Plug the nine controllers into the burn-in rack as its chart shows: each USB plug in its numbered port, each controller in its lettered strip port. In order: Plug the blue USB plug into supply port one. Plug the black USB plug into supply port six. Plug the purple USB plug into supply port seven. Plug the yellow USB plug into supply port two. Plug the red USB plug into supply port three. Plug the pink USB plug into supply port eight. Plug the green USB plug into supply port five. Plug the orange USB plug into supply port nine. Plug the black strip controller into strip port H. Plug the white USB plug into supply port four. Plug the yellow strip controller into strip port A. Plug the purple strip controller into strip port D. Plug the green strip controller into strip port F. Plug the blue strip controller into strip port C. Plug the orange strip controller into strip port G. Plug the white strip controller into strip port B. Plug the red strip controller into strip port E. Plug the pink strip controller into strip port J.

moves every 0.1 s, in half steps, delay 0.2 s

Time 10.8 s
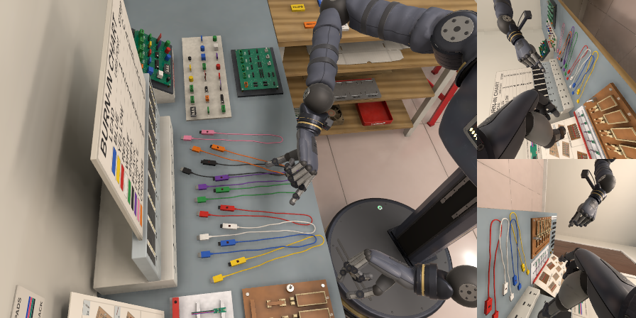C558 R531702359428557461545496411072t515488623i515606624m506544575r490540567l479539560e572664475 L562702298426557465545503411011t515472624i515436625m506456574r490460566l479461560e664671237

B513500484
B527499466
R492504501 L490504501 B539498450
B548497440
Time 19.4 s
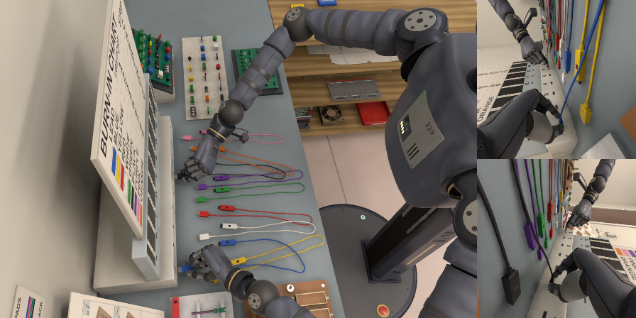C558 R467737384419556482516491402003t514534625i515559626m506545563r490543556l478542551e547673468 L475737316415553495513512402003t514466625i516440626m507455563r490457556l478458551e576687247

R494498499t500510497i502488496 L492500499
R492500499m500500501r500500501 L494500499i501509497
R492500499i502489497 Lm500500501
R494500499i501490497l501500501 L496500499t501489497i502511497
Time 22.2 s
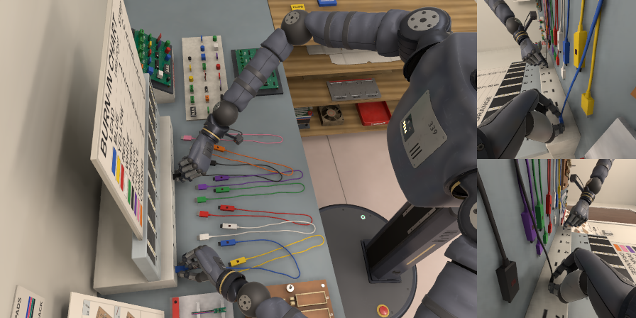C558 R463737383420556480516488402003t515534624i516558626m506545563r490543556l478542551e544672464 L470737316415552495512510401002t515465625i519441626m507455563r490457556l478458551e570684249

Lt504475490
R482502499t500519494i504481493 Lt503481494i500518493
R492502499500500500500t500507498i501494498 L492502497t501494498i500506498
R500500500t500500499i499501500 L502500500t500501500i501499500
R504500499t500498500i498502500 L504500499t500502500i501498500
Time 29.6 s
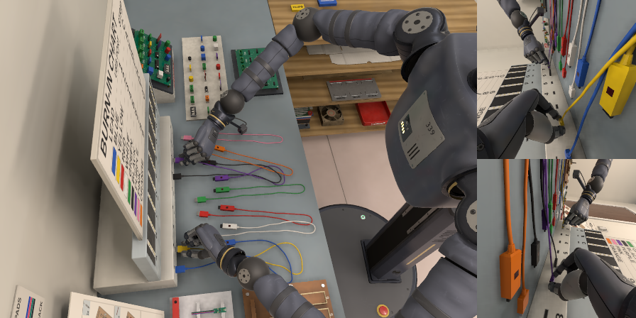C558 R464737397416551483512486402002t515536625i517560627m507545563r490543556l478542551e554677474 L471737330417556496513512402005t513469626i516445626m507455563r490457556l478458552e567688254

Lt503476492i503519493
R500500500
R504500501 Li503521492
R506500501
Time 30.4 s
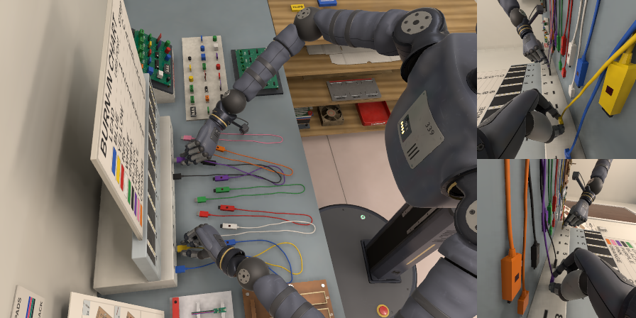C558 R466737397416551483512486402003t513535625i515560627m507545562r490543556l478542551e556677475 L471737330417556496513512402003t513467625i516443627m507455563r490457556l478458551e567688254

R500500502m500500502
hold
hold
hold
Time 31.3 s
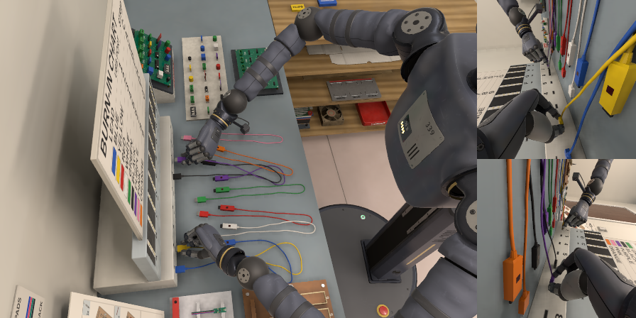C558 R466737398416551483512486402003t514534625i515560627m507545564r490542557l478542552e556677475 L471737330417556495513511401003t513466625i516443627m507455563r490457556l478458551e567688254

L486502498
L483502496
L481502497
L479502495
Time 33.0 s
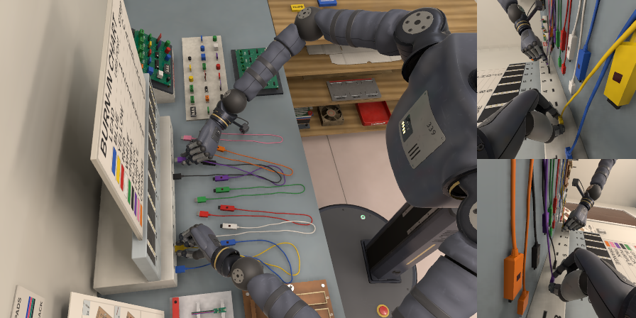C558 R466736397415549480515486402003t514534625i515560627m507545564r490542557l478542552e555677475 L468737330417556495513511401003t514467625i516443627m507455563r490457556l478458551e564686256

R490504499
hold
R494502499t501513497
Rt501515496i502485495m500500499
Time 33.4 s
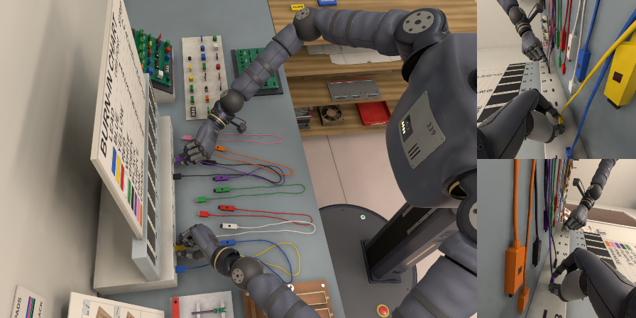C558 R465737397415549480515486402003t514534625i515560627m507545564r490542557l478542552e554677474 L468737330417556495513511401003t514467625i516443627m507455563r490457556l478458551e564686256

Rt502516495i503484494r500501499
Rt502518494i503482494l501500499
Rt502519493i503481493 Lt502471488
Rt503524491i504477491
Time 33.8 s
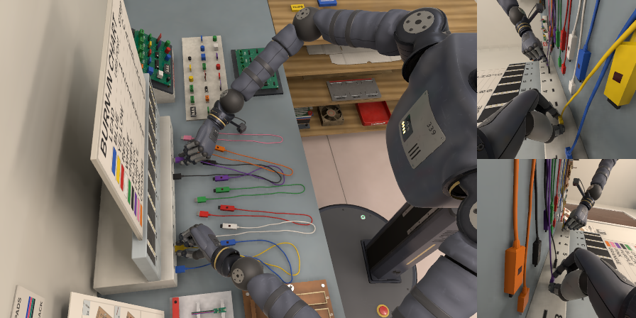C558 R465737397415549480515487402003t514534625i516559627m507545564r490543556l478542552e554677474 L468737330417556495513511401003t514467625i516443627m507455563r490457556l478458551e564686256

R492502499502500500500t503527490i505473489
R492502497504500499500t503527489
R490502497i505473488m499500499
R488504498
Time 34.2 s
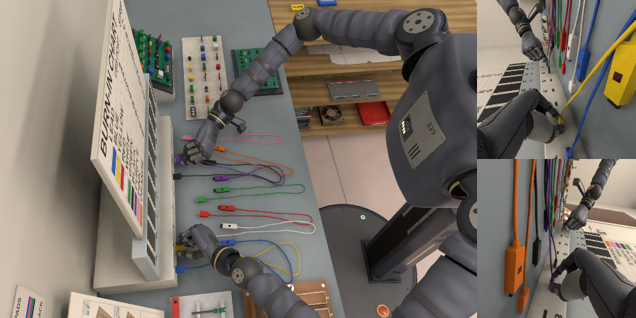C558 R465737397415550481515488402002t514535625i516559627m507545563r490543556l478542551e554676474 L468737330417556495513511401003t514467625i516443627m507455563r490457556l478458551e564686256

R484504498
R480502499
R480502499
R482504499
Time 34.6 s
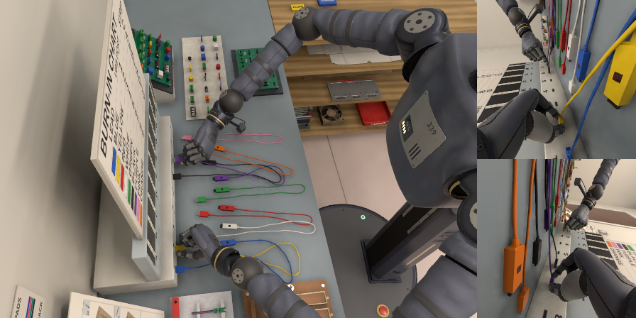C558 R464737397415550481516488402002t514535625i516559626m506545563r490543556l478542551e552676473 L468737330417556495513511401003t514467625i516443627m507455563r490457556l478458551e564686256

R480502499
R478502499
R480502499
R480502501
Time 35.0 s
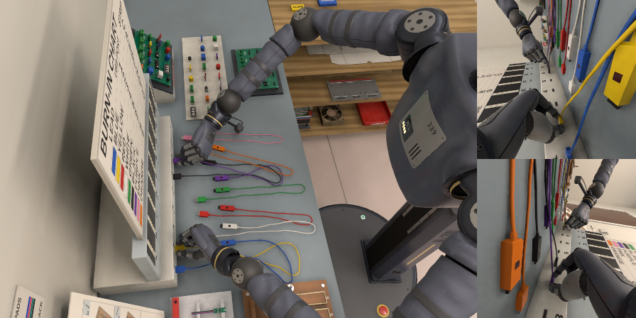C558 R462737397416550480516488402002t514535625i516559626m506545563r490543556l478542551e551675472 L468737330417556495513511401003t514467625i516443627m507455563r490457556l478458551e564686256

R480502499
R480502499
Lt501471489
hold
hold
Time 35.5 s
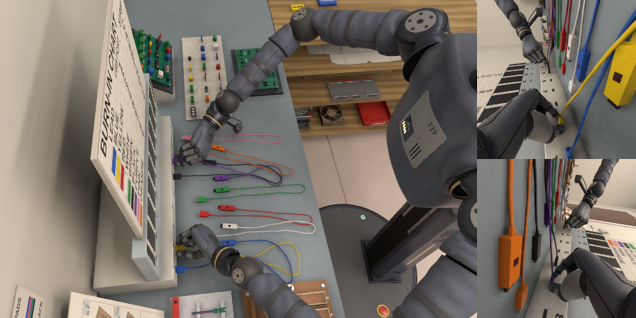C558 R462737397416550480516488402002t514535625i516559626m506545563r490543556l478542551e551675471 L468737330417556495513511401003t514467625i516443627m507455563r490457556l478458551e564686256

R490502499500500500500t502514496i502486496 L492500499t500485495i502514495
R500500500t499500500i500499500 L500500500t501500500i500499500
R504500499t500498500i500501500 L502500500t500501500i500499500
R506498501t500498499i499502499 L506498501t500502500i500498500
R515492504t500497499i499503499 L516490502t500503500i499497500
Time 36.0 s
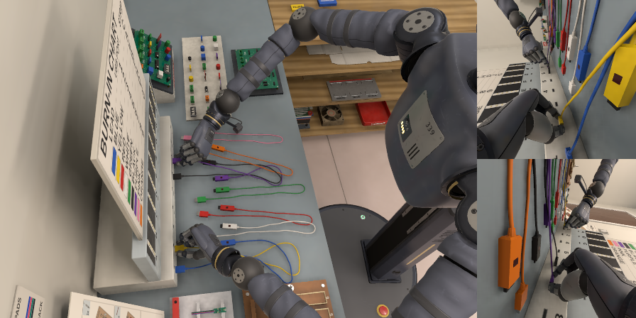C558 R462737397416550480516488402006t514532625i516561627m506545563r490543556l478542551e552675473 L468737330417556495513511401006t514469625i516441627m507455563r490457556l478458551e565687255

R525484507t501494499i499507499m500500502r500499502l500499501 L527482502500502500500t501506499i499491499m500500502r500501502l500501501
R534472515502506498500t501495500i499505499m500497504r500500504l501497503 L538472511498508500500t501506499i499492499m500503504r500503503l501503503
R536466527505510495500t501498500i500502500m500500505r500499504l500498505 L546468528496514499500t501501499i500496499m500500505r500502506l501501504
R521476552507512493500m500498505r500497504l500499503 L542478555494516499500t501498500i500500499m500502505r500501504l501501503
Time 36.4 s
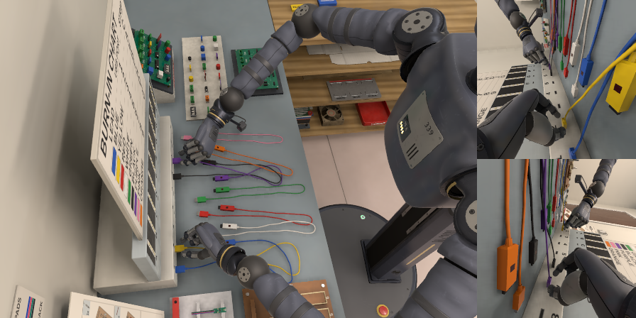C558 R468732399416551484513489401013t515527624i515566625m506543566r490543559l479540553e556674477 L475732332417556498509510401015t514475625i515433626m507457566r490459558l478460553e567685252

R503494576505514493500t500501500i500499500m500500507r500497504l500500502 L531496580494516499500m500500507l500499504
R490506586505514495500r500499505l500500502 L523508594494518499500i500501500r500500502l500501504
R485514583507514495500 L518512588496518499500t500499500i500501500r500500502l501501504
R488518558505512495500m500501502r500500502l500500502 L515520563496514499500m499499502r500500502
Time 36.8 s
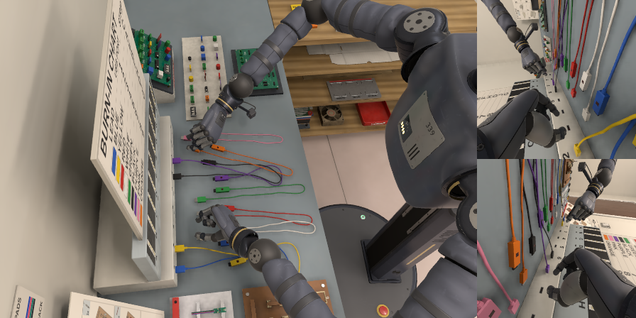C558 R469732416417555495502494400012t515528624i516566626m506543573r490540565l478539557e561668485 L482731349417556506496505400012t515472625i515434626m507457573r490460563l478461558e561684256

R494522531503508495500r500500501 L509524537498510498500r500500502
R498516512l501500502 L504518516498506498500r500500502
R501508504502502500500 L501506506
L500502500
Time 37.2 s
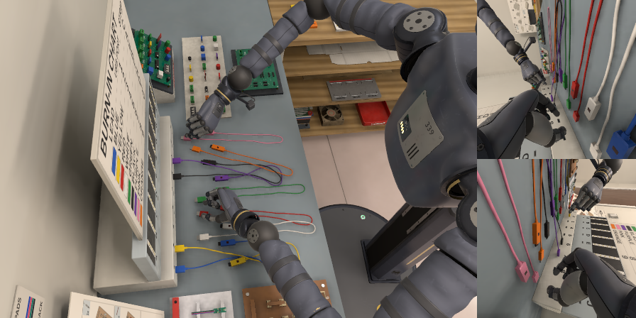C558 R467735422418558500497496400012t515528624i516566626m506544574r490540566l478539558e562667485 L484735357418557510490503401012t515472625i515434626m506456574r490460565l479461560e557685261

hold
hold
hold
R500514498 L500514500
R500530498 L502530500502502500500
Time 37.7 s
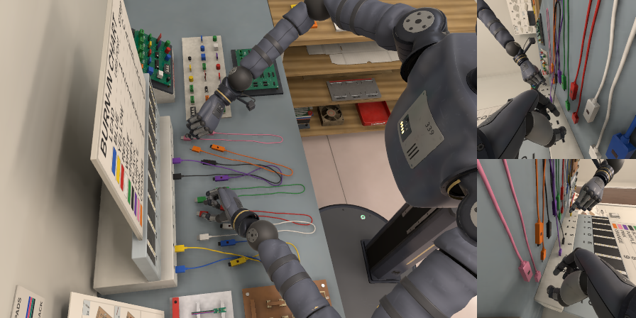C558 R467736422418557501497496400012t515528624i516566626m506544574r490540566l479539559e563667486 L484736357419557510490503401012t515472625i515434626m506456574r490460565l479461560e557685261

R500540498500502500500 L502540500
R500542498 L500542500500502500500
R502536500 L500536500
R502524500 L502526500
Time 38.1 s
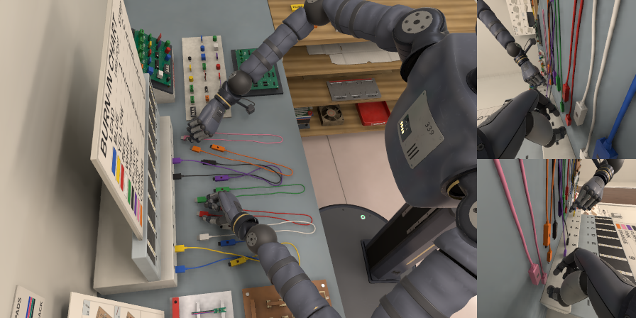C558 R467743422418557501496496400012t515528624i516566626m506544574r490540566l479539559e563674483 L484743357419557511489504401012t515472625i515434626m506456574r490460565l479461560e558689263

R502516502
Rt503500500i500499500 L502516498500500498500t503500500
Lt504500500
Rt504500500
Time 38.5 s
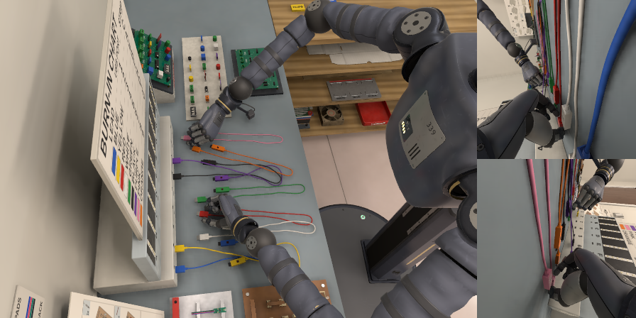C558 R467745422417556501496496400012t512528624i515566625m506544574r490540566l479539559e563676482 L484745357418556512488504401011t512472624i515434625m506456574r490460565l479461560e559691264

Rt504504500i501495500 L500514500t504495500i501505500
Rt503505500i501494500 Lt503495500
Ri501494500 Lt503494500i501506500
R498514502t502505500i501492499 Lt503494500i501507500
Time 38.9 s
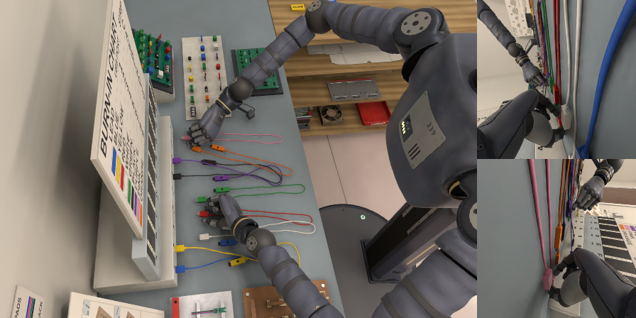C558 R468745422417556501496496400009t513530624i515564626m506544574r490540566l479539559e563676482 L484745357418556512488505401008t513469624i515436626m506456574r490460565l479461560e559691264

Rt502505500i501491499 Lt502494500i501508499
Rt502505500i501491499 Lt502494500i501509499
Rt502505500i501490499 Lt502499500i501511499
Rt502502499i501493498 Lt503491497i502513496m500500499l500500499
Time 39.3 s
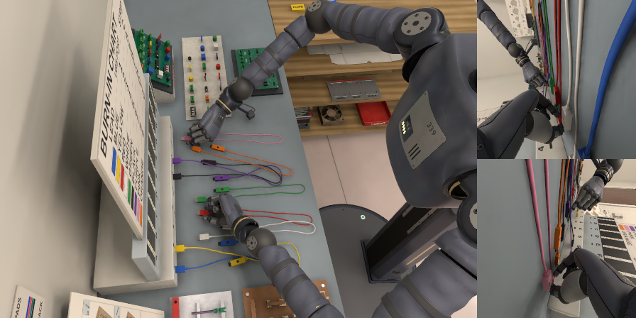C558 R468745421417556501496495400005t513533625i515562627m506544574r490540566l479539559e563676482 L484745357418556513488505401004t513466625i515438627m506456574r490460565l479461560e559691264

R501512506t503510497i503485495m500500499r500500499l500500499 L497512496t504482494i504520492m500500497r500500497l500500498
R517502506502498498500t503518493i504477491m500500497r500500497l500500497 L497490494500492498500t504475490i505526488l501500497
R535484505500496498500t504523491i505472488 L497462492502486500500i505527488m500500497r500500497
R536450497496492501500m500500497r500500497l501500497 L493438481504480501500i504525489m500500497r500500497l501499497
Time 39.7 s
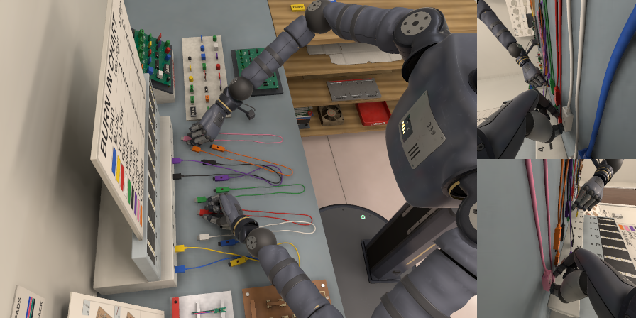C558 R470745422418557500497496400002t514535624i515560626m506544572r490540564l479539557e565676483 L484743356418557510492505400002t513465624i516441626m506456572r490460563l479461557e560692264

R522426483492490503500t503520493i504478491m500500497r500500497 L489438461506476503500t503483494i502518493m500500497r500500497
R494452456492490503500t503522492i503476490m500500497r500500497l501501498 L474472445506474503500t504489497i501512496m500500497r500500497l500500498
R467492434492490501500t504520493i502478491m500500497r500500497l500500498 L459506439506474503500t504487496i502513496m500500497r500500497l500500498
R452516448494492501500t504518494i501481493m500500497r500500497l500500498 L452522458505482503500m500500497l500500498
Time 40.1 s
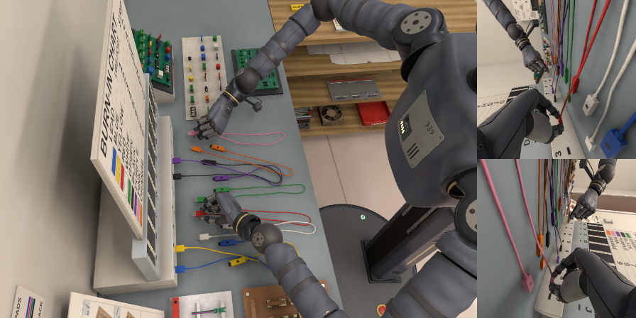C558 R472734415417555491504490401002t512535624i518559626m506544569r491540561l479540554e566669487 L480734347416555498509510401003t513466625i516441626m506456568r491460560l479461554e565693261

R457518480t505511497i501488496m500500497l500500498 L457518484502492502500m500500497r499499498l500499498
R475512497m500500497r500501498l500501498 L476508499t502487496i502512496m500500497
R492502501m500500497 L494500503500498502500m500500497l500499499
Rt502512496r499501499l500501499e494492497 L500500500r500499499l500499499
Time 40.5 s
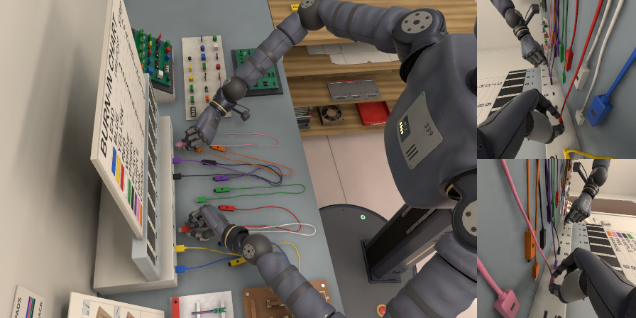C558 R464737410417555488507489401003t515534625i516559626m506544565r491540558l479540552e558672480 L472737343416554494515512402003t514466625i515441626m506455565r490459557l479460552e566696263

R500500498500498500500 L500500498
Rt501512496m500501499r499501499l500501499
R500502500500500500500 Lr500498499l500499499
hold
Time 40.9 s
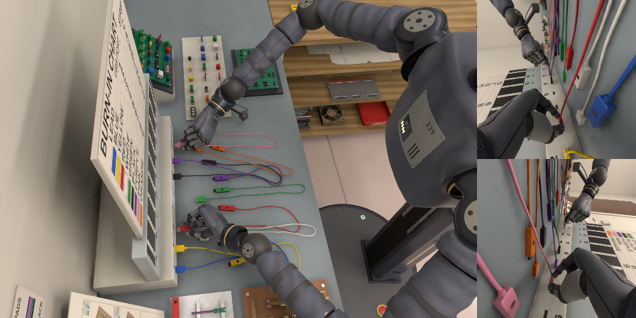C558 R464737410417555487508489401003t515534624i516559626m506545563r490541557l478541551e556671479 L472737343416554493515512402003t514466625i516441626m506455563r490459556l478459551e567697264

Rr500502499
hold
L500500500500502500500i502511496
R496500501500496502500t502511497i501489496 L498500500498506502500t502488496
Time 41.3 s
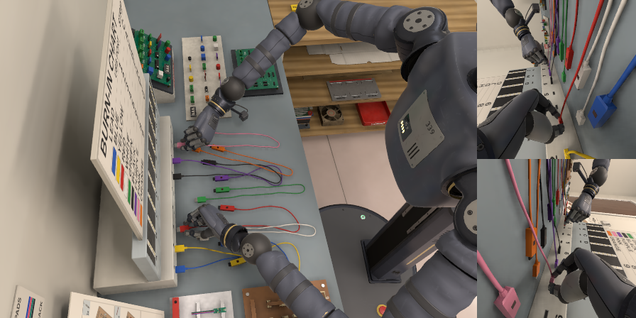C558 R464737410417554488507489401003t514534624i516559626m506545563r490543556l478542550e557671479 L472737343416554494515512402003t514466625i516441626m506455563r490457556l478458551e567697264

R494498503501494506500t502510497 L496500499496510503500t502489497i502510497
R492498501i501490497 L494500499t502490497i501510497
R494500499500498502500l500500501 L492500497l500500501
R492500499t501510497 L494502499i501510497m500500501r500500501
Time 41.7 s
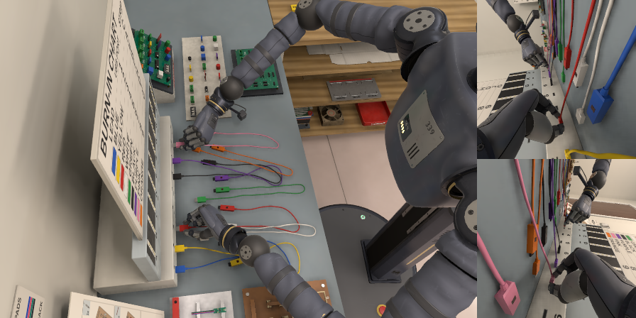C558 R463737410416552485510489401004t515534624i516559626m506545563r490543556l478542550e556671479 L471737343415553497510511401003t514466625i516440626m506455563r490457556l478458551e565694263

R494500501m500500501r500500501 L494500499
R496500501 Lt501491497
Rt501511497i502487496 L496500501
Rt501513496i502486495r500500499
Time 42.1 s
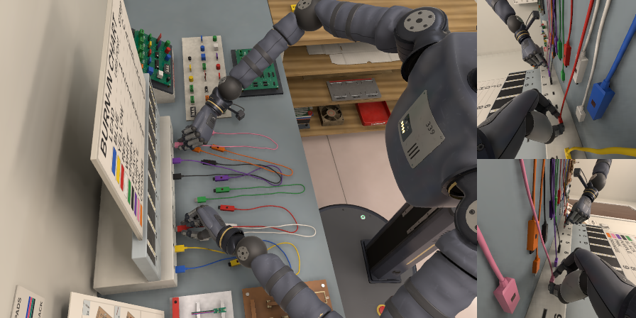C558 R462737411416552485511489401003t515534624i516560626m506545564r490543557l478542551e555671478 L470737343415553497510511401003t514466624i516440626m506456563r490457557l478458551e564694263

R496500499t501514496i503484495m500500499
Rt501516495i503483494 Lt501489497i501511497l501501500
Rt501517494i503482493 Lt501487496i501512496
Lt501491497i501509497
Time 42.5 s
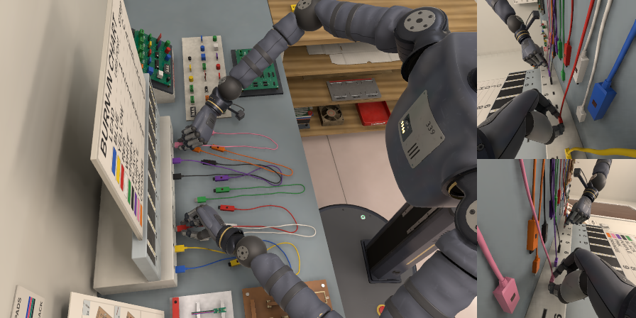C558 R462736410416552485511489401003t515534624i517559626m506545563r490543556l478542551e555671478 L470737343415553497510511401003t514466624i515440626m506456563r490457557l478458552e564694263

R500500500 Lt501489497i502511497
R506500501t501516495 Lt501488496i502512496
R508502501 Lt501489497i502511497m500499499r499500499
R508502501t502511497i500487496l500500499 Lt501488497i502513496
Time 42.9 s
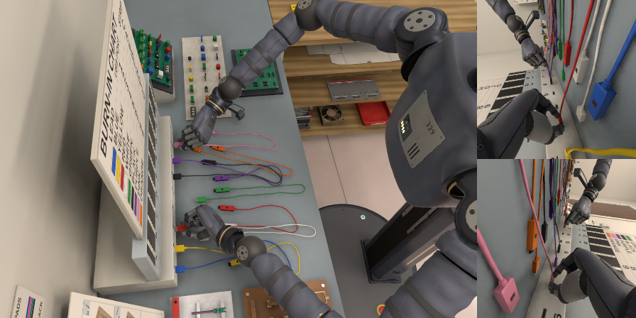C558 R463736410416552485511489401003t513534624i517559626m506545563r490543556l478542551e556671478 L470737343415553497510511401003t514465624i516440626m506455564r490457557l478459551e564694263

R506500501t503508498i500492498 Lt501486496i502514495l500499499
Rt503509498m500500501l501500500 Lt502485495i502516495
R502500500r500500501l501500501 Lt502483494i502517494
Ri501490497 Lt502482494
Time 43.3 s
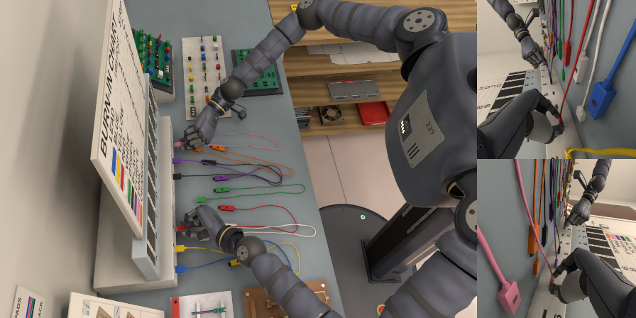C558 R464737411416552485511489401004t514534625i516560627m506545563r490543556l478542551e557671479 L470737343415553497510511401003t514465624i516440626m506455563r489457556l478458551e564694263

Lt502483494i503518493
hold
hold
L498500498498500500500t503477491i504523491
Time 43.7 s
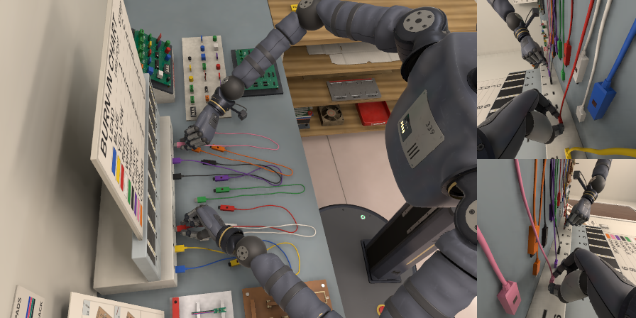C558 R464737411416552485511489401004t514534625i515560626m507545564r490543557l478542552e557671479 L470737343415553497510511401003t514465624i516440626m506455563r489457556l478458551e564694263

L496500499t503476490
L494500499498500500500i503524490
L494502499t503477491
L490502499
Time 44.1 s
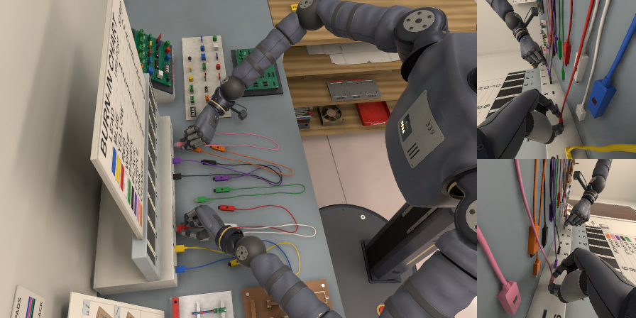C558 R464736411416552485511489401004t514534625i515560626m507545564r490543557l478542552e557671479 L469737343415552496511509401001t514464624i520441626m506455563r489457556l478458551e563693263

L486502500
L484502498t504477491
L481502497
Rt500509497m500499501 L477504497
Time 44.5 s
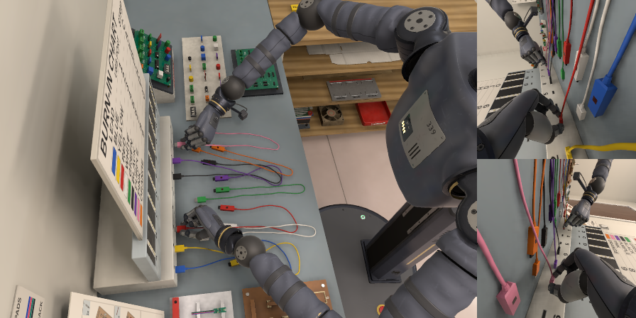C558 R465736411416552485511489401004t514534625i515560626m507545564r490543557l478542552e557671479 L469737343415553496510510401002t514464624i520441626m506455563r489457556l478458551e563693263

L475504497
L484502498t505479492
L488500498
hold
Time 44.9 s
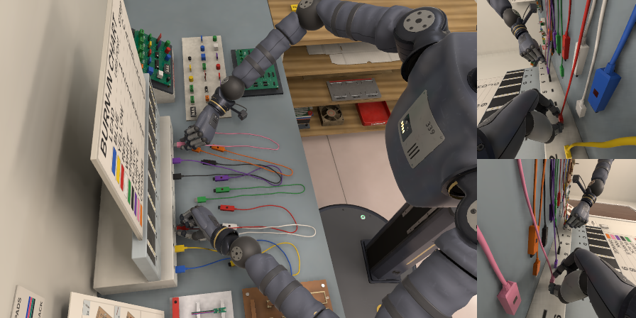C558 R464737411416552485511489401003t513534624i515560626m507544564r490543557l478542552e557671479 L466737343415553496510509401000t515462623i520445625m506455563r489457556l478458551e561692264

L490502499
hold
hold
R494504499500498500500 L496500499t503483494i499517493
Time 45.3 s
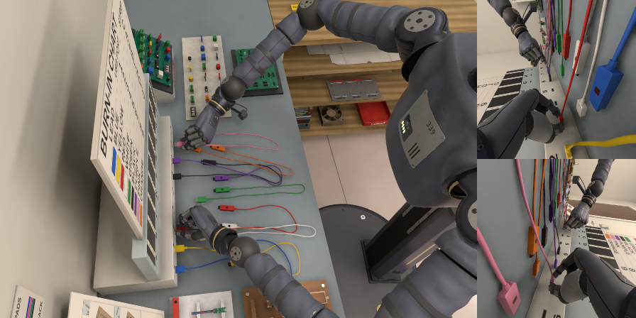C558 R464736411416552485511489401003t513534624i515560626m507544564r490543557l478542552e557671479 L466737343415553496510509401000t515464624i520444625m506455563r489457556l478458551e561692264

R492504499502496502500 L502500500500500500500t501494498i499506498
R490502497 L502500502t501500500i501501500
R492500499 L506498501t501501500i503500500
R494500499 L516492500t501502499i501499499
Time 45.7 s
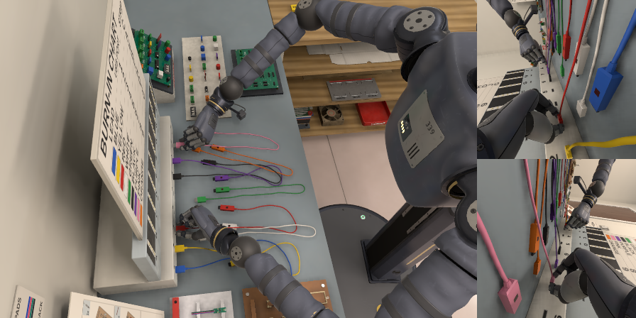C558 R463737410416551484512490401003t513534624i515560626m507544564r490543557l478542552e555671478 L466737343415553496510509401003t515466625i519441626m506455563r489457556l478458551e561692264

R494500499 L527484502500500498500t500502499i500498499
Rt502510498 L533466504497500496500t500508499i499491499m500501505r500502504l501502503
R496500501t502511497i502488496m500501499 L531458506495500493500t500508500i497491499m500502507r500501504l500501503
Rt501513496i502486495r500500499 L508480503493500491500t500505501i497494500m500502507r500502507l501502505
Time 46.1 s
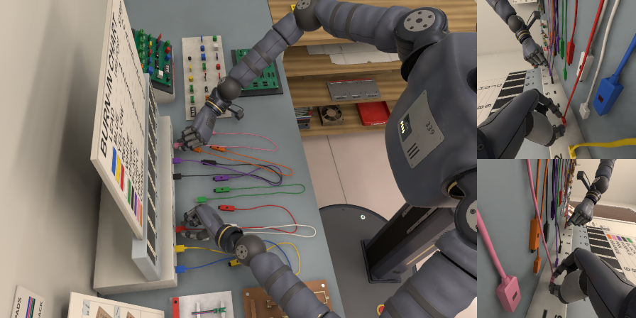C558 R462737410416551484513490401003t514534624i515560626m507544564r490543557l478542552e555670478 L472733343416554496510509401009t515470624i520437626m506455564r490458557l478458551e563691261

Rt501515495i502485495 L484508500493500493500i497498500m500500506l500501503
Rt502516494i503484494m500500499 L482514500m500500504r500500503
Rt502518494i503482494l500500499 L492506501r500500502l500500502
Rt502517494 L500502500m500500502r500500502
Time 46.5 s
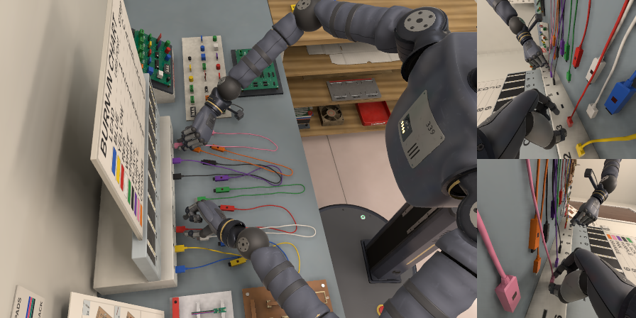C558 R462737410416552484513490401003t514534624i516559626m507545563r490543556l478542551e555671478 L471732343418557493511504401017t515475625i516431625m506457572r490460563l478460556e559686260

Li499501500
Ri503482493 Lr500500502l501500502
hold
Rt502520493i504480492 L498504500
R496500501498500500500t503523491i505477490 L493520495500504498500
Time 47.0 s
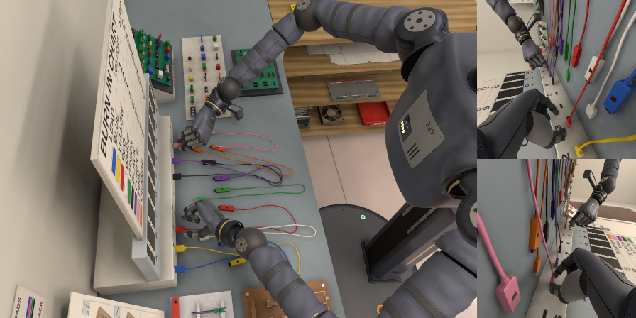C558 R462737410416551484513490401003t514534624i516559626m507545563r490543556l478542551e554671477 L471732343418557493511504401016t515475625i515431625m506457574r490460566l479460559e559686261

Rt503524491i504476490 L489534491500506498500
R494502499 L491526493
R492502499t503523491 L496510499500502500500
R488500500
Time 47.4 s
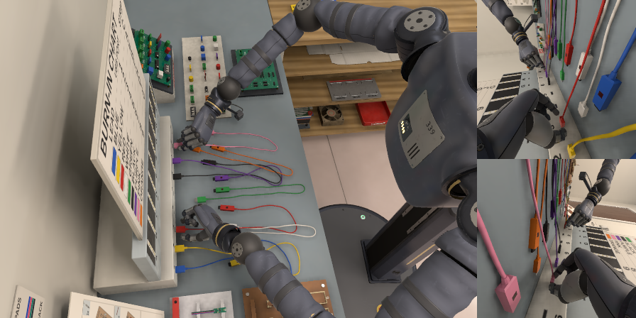C558 R462737410416551484513489401002t513534624i516559626m507545563r490543556l478542551e554671477 L469737342419558495508504400016t515475625i515431625m506457574r490460566l479460559e558686261

R486500500
R484500500
R482502499
R480502499
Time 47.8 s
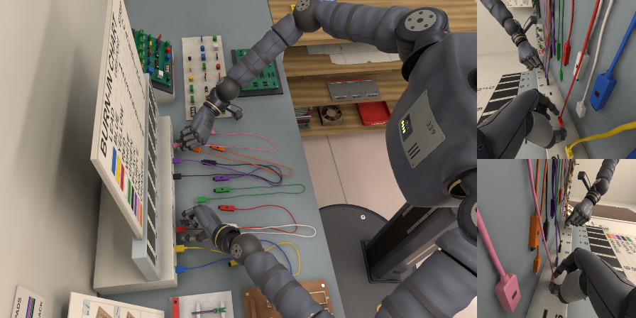C558 R461737410416551483513489401002t514535624i516559626m507545563r490543556l478542551e553671476 L470737342418558496508503400016t515475625i515431625m506457574r490460566l479460559e558686261

R482500499 L498502500
R482500499
R480500499
hold
